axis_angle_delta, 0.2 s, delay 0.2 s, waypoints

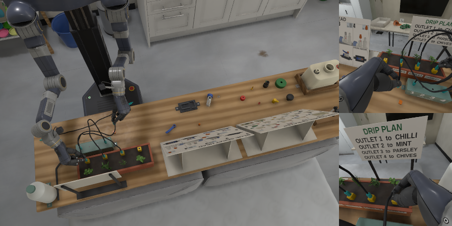R 674 -109 955, 10 67 -73, 99 -17 -3, 0, tips 16 40 125, 16 53 126, 7 44 70, -10 40 62, -21 40 56. L 529 77 993, 31 -55 -78, -87 -50 1, 0, tips 16 -40 126, 18 -55 127, 7 -45 63, -10 -42 56, -22 -42 51. Base. Camera 1092 216 2206, -40 11 -91, 24 97 1

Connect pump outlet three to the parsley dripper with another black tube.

right position: -0.4 0.0 -2.2; rotation: -0.70 0.70 0.09 0.6; thumb: 0.5 4.1 -2.4; index: 0.9 -4.1 -2.7; middle: 0.0 0.0 -0.3; ring: 0.0 0.1 -0.5; little: 0.0 0.1 -0.3
left position: 0.1 0.0 0.0; gripper: 0.1; thumb: -0.1 -1.3 -0.4; index: 0.1 1.6 -0.5; middle: 0.0 0.0 0.0; ring: 0.0 0.0 0.0; little: 0.1 0.1 0.1
base: 0.0 0.0 0.0
